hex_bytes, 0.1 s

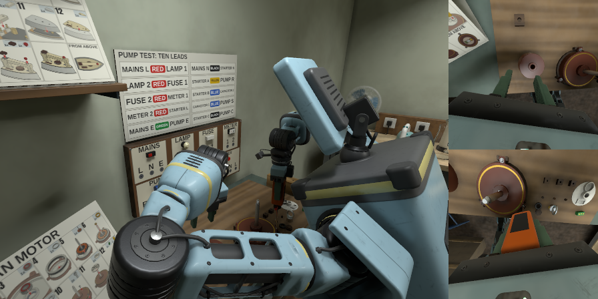R 206 452 806, 3 100 -1, 40 0 92, 42. L -59 432 611, -14 97 21, 84 0 54, 45. Base. Camera 651, 0 33 94, 100 -1 0

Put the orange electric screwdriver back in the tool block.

8008027DE800800800B5D800800800800800800963800800800
